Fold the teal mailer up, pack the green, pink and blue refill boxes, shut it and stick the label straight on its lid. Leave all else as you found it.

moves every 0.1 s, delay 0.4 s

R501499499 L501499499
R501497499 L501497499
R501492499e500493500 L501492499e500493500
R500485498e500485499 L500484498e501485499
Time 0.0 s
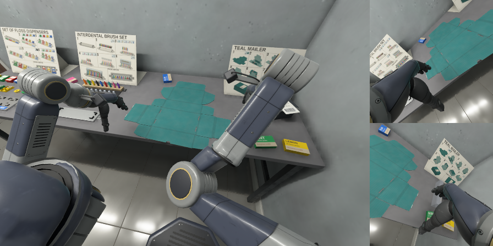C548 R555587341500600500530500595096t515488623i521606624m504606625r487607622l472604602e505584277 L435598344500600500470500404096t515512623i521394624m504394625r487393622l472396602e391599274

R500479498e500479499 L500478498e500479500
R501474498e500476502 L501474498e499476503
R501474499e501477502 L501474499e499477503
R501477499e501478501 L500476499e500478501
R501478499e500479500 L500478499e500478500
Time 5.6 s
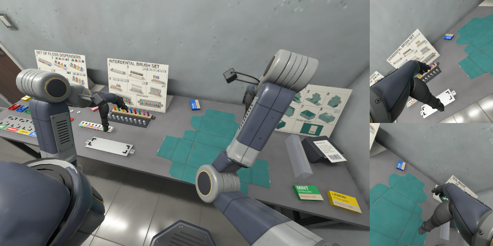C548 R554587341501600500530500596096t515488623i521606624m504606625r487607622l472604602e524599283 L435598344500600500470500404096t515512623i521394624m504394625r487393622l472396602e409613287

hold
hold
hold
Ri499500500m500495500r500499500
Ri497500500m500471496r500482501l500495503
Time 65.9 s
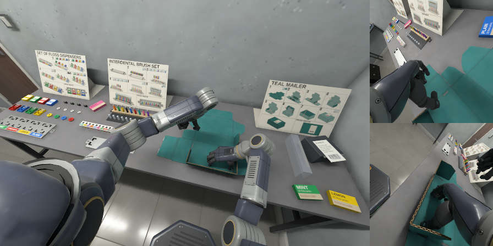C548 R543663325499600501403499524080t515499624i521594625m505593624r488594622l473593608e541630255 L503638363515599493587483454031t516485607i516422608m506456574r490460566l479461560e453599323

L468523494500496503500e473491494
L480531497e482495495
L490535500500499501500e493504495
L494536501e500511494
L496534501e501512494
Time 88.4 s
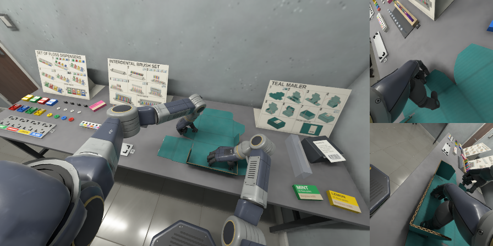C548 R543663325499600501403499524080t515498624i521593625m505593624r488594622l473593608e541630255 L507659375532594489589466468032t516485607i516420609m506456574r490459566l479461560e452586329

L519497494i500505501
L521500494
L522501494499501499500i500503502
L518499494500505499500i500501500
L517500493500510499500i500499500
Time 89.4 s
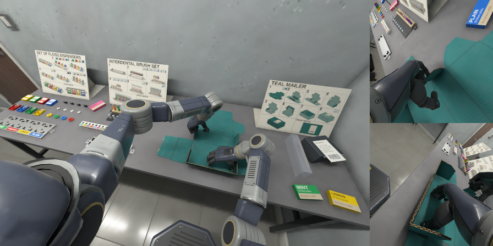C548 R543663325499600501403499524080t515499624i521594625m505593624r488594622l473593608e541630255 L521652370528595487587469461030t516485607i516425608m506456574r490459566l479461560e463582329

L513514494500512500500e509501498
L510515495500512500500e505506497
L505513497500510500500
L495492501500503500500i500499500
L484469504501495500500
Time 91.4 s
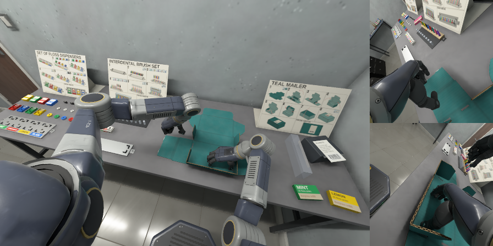C548 R543663325499600501403499524080t515498624i521594625m505593624r488594622l473593608e541630255 L485641359512599496592487462031t516485607i516422609m506456574r490459566l479461560e432575328

L496534501e504515497
L498521500e502509498
hold
hold
hold
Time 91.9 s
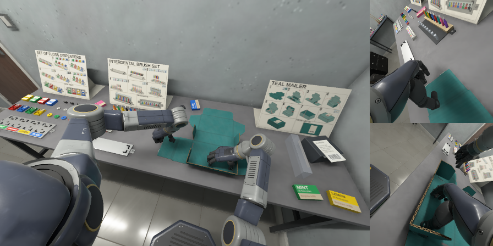C548 R543663325499600501403499524080t515498624i521593625m505593624r488594622l473593608e541630255 L474657358510599496594489467031t516485607i516422609m506456574r490459566l479461560e426582324

hold
hold
L503508500
L504514500
L506512499
L506506499
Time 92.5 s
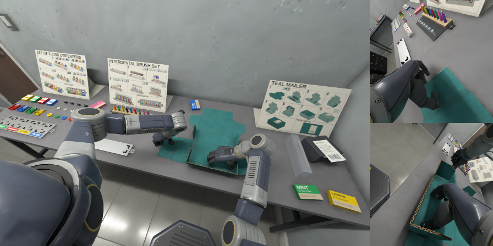C548 R543663325499600501403499524080t515498624i521593625m505593624r488594622l473593608e541630255 L473662358510599497594489466031t516485607i516422609m506456574r490459566l479461560e426585324

L507502498
L507501497499500499500i500499500
L505499498497500493500
L503497499495501486500
L501494499494501482500i500503500e472499487
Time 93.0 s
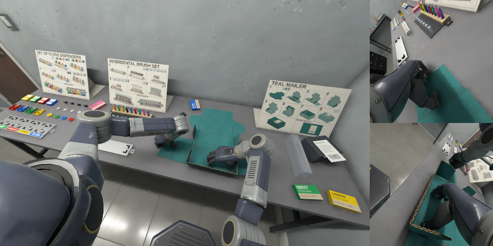C548 R543663325499600502403499524080t515498624i521593625m505593624r488594622l473593608e541630255 L476667358510599497594490467031t516485607i516422608m506456574r490459566l479461560e429587324

L500490499493500482500i501504500
L501486499495500486500i501505500
L503483499497501489500i501506500
L507481498497501492500i500507500
L511480497498500495500
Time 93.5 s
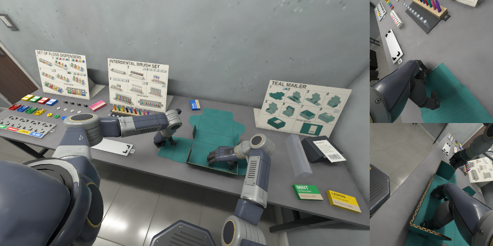C548 R543663325499600501403499524080t515498624i521593625m505593624r488594622l473593608e541630255 L477665357529595490589469468033t516485607i515418608m506456574r490460566l479461560e422588320

L515482496498500497500i501509499
L518484494499501498500e505493506
L520486493i501510499e507494507
L522489493e510496508
L523494493i501507501
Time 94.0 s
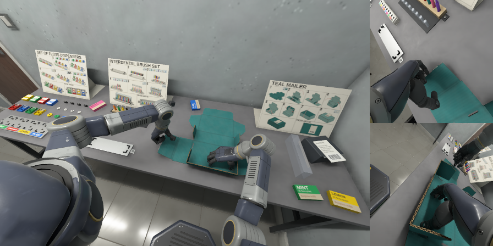C548 R543663325499600501403499524080t515498624i521593625m505592624r488594622l473593608e542630255 L479655357543589485584455470033t516485607i515417609m506456574r490459566l479461560e415586316

L524498494
L522500495i499499503
L520502495i499495504
L520505495i498493504
L521507495i498490505
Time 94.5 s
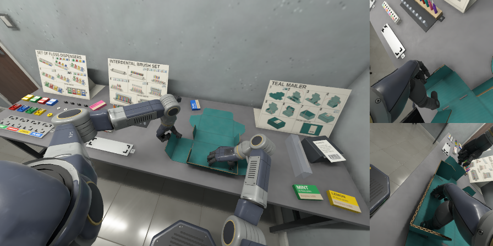C548 R543663325499600502403499525080t515498624i521593625m504593624r488594622l473593608e541630256 L487647355543589485584454470028t516485607i517429605m506456574r490460566l479461560e418583320

L519509495i498490504e514503505
L517507496i499494501
L510505497
L504502499
Li500501499
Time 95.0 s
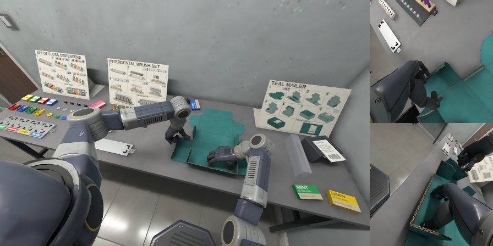C548 R543663325499600501403499524080t515498624i521593625m505593624r488594622l473593608e541630255 L497648352544589484583454470031t516485607i516422610m506456574r490459566l479461560e426585323

Li500502499
L500500500500500501500t500497499i500502501
L496501501500501507500t501495499i500502501
L491502503499502514500
L489502504499503516500t501495500
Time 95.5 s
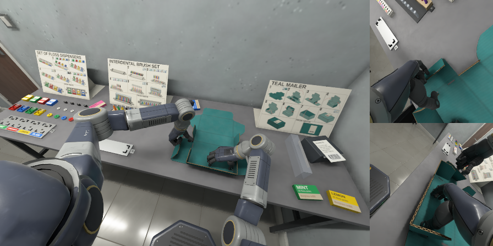C548 R543663325499600501403499524080t515498624i521593625m505593624r488594622l473593608e541630255 L501650351544588484583453470033t516485607i515418609m506456574r490460566l479461560e429585324

L488503504499503515500
L489503503499502513500
L490503503499501511500e513494505
L493503502500500508500t500499500e510494504
L496502502501500505500e506498502
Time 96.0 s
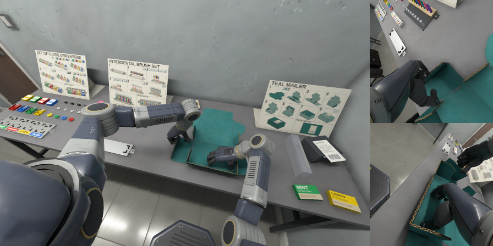C548 R543663325499600501403499524080t515498624i521594625m505593624r488594622l473593608e541630255 L495651352525595482590470467026t517479607i515420610m506456574r490459566l479461560e434583327

L497502501501500503500t499503500i500502500
L498502501501500502500t500496498i501509498m500500499r500500499l500499498
L498501501t501489496i503516495m500500497r500500497l500500497
L498501501500500501500t501483494i503519492l501500497
L498501501t502483494i503516491m500500497r500500497l501500497
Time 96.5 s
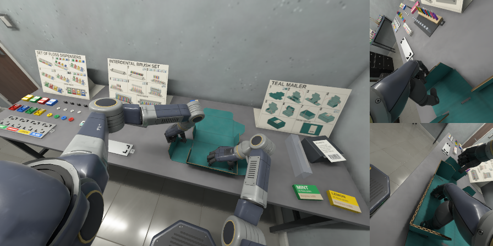C548 R543663325499600502403499524080t515498624i521594625m505593624r488594622l473593608e541630255 L490652354510598482593485466024t517477607i515420610m506456574r490459566l479461560e440580329

L498501501t502486496i502512494m500500497r500500497
L497501501t502491498i501507498m500500497l500500498
L498501501t501493499i501506500m500500497r499500497l500500498
L498501501t501492497i501509498m500500497l500500498
L499500501t501490495i502511496m500500497r500499497l500499498
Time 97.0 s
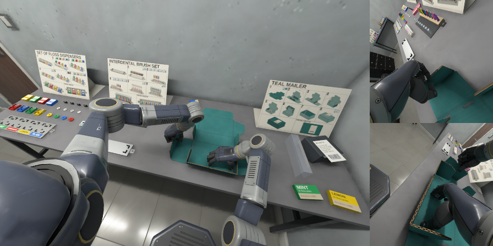C548 R543663325499600501403499524080t515498624i521593625m505593624r488594622l473593608e541630255 L489652354508598482593487466000t518461601i519441602m506456570r491460562l479461556e440580329

L501496500t501489494i502513494m500500497l500499498
L504492499t502487493i503514493r500499498
L505488500i502515491m500499498r499499498l500499499
L505485500t501485491i501516490l500499499e501491502
L506483498r500499499e504484504
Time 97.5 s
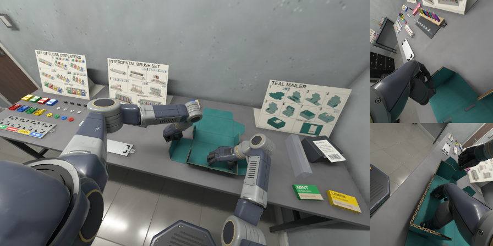C548 R543663325499600502403499524080t515498624i521593625m505593624r488594622l473593608e541630255 L487652355508598483593487466000t519457603i519442605m506456565r490459558l479460553e439580329

L508482497500500502500r500498499l500499499e510478506
L513480496501500502500e514477506
L517479495501500502500e517475505
Re498501498 L520481494500500502500e524473505
Re498503497 L523483493500500502500e528472503
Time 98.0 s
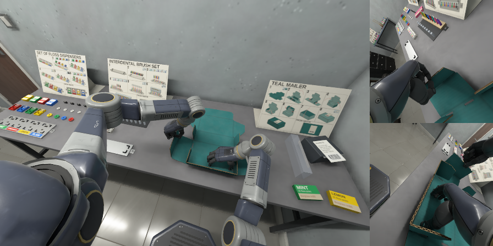C548 R543663325499600501403499524080t515498624i521593625m505593624r488594622l473593608e541630255 L490645354507598483593487466000t518457604i519443606m506455563r490458556l478459551e440575330

L526486493500500502500e530478501
L527489493501500502500e530482499
L525494493501501502500e529488498
L521497494e524494498
L513499496500500500500
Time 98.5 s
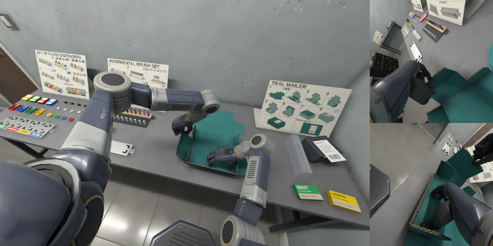C548 R543663325499600502403499524080t515498624i521593625m505593624r488594622l473593608e540629255 L499635352503599484594492466000t518457605i519443606m506455563r490457555l478458551e451561333

hold
hold
hold
L489502502499501499500t501492495i502509496
L478503506499501498500t500500501i500501500
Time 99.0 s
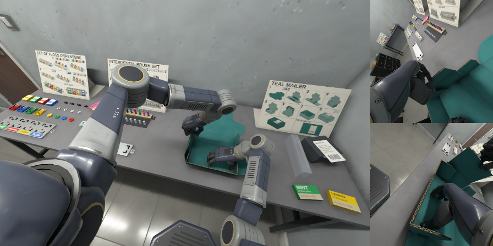C548 R543663325499600502403499524080t515498624i521593625m505593624r488594622l473593608e540629255 L509632349500599486594496466000t518458605i519443606m506455563r490457555l478458551e464555332

L471503508498500496500t500502500i500499500
L468502509498500495500t500503500i499497500e464496500
L467504509499500496500t500504499i500496499e465495498
L470507508499500496500t500511500i499492500m500501503r500501502l500501501e469498497
L476508507t498518501i498484501m500501507r500504504l501503503
L482505505t496524506i497480509m500502507r500501505l500501504
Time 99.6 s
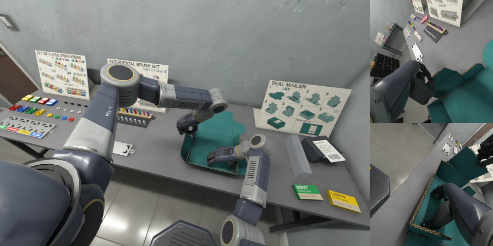C548 R543663325499600502403499524080t515498624i521594625m505593624r488594622l473593608e540629255 L501633351503599484594492466000t518459606i519442607m506455563r490457555l478458551e455555332

L491492502500500502500t496517506i497486506m500501507r500501503l501501503
L498477501501500504500t498511505m500500505r500500506l501500506
L505469499502500506500i500498500e511481499
L508469498503500508500i500499500m500499502r500501505e520477499
L506481498t500501500r500500502e515484499
